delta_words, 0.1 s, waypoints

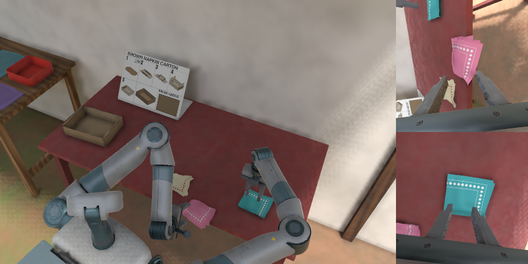R 272 1278 892, 0 100 -1, 88 0 -47, 45. L -29 1296 807, 32 66 68, -18 74 -64, 69. Base. Camera 2158, 1 70 71, 100 -2 0

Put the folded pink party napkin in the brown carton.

R away 1 L right 10 down 10 near 3 tipaway 2 cw 1 B500500500
